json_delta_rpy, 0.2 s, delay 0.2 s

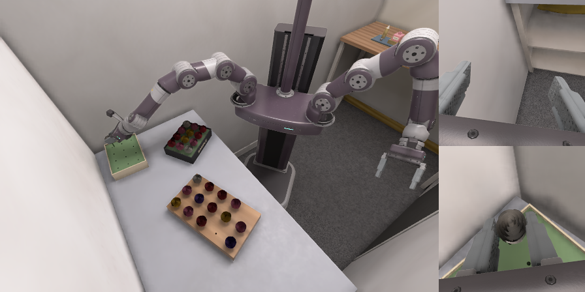R 504 -697 149, 24 -78 -57, -96 -29 -1, 34. L 304 483 176, 75 -8 -65, -40 -85 -35, 94. Base. Camera 929 93 904, -57 -29 -77, -39 92 -5

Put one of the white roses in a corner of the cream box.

{"right": {"position": {"x": -3.0, "y": -12.4, "z": -11.9}, "rotation": {"roll": -0.1, "pitch": 0.0, "yaw": -1.1}, "grip": 0.34}}
